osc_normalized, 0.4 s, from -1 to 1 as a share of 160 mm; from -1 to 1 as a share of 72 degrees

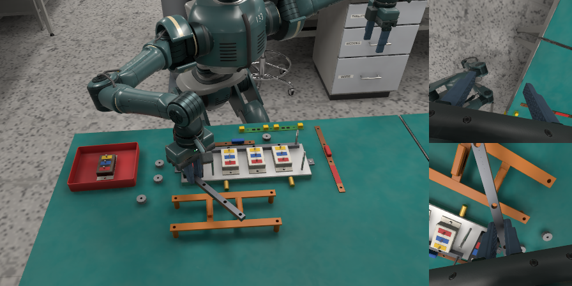R 493 -379 105, 0 1 -100, 22 -97 -1, 13. L 362 339 207, 0 -3 -100, 92 -38 1, 80. Base. Camera 1084 -616 780, -66 34 -67, 49 87 -4

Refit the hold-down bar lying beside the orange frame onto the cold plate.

[-0.040, 0.561, 0.128, -0.003, -0.005, 0.450, 0.89, 0.000, 0.000, 0.000, 0.000, 0.000, 0.000, -0.46, 0.000, 0.000, 0.000]
